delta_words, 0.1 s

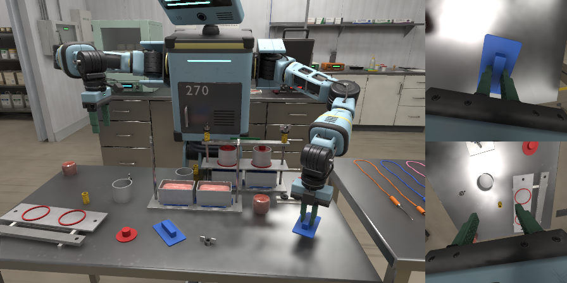R -374 279 895, 0 100 0, -7 0 -100, 69. L 294 530 724, 0 100 0, 85 0 -52, 17. Base. Camera 587, 0 35 94, 100 0 0

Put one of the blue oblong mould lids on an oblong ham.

R right 0 L left 32 up 20 away 5 cw 6 close 17 B500500500
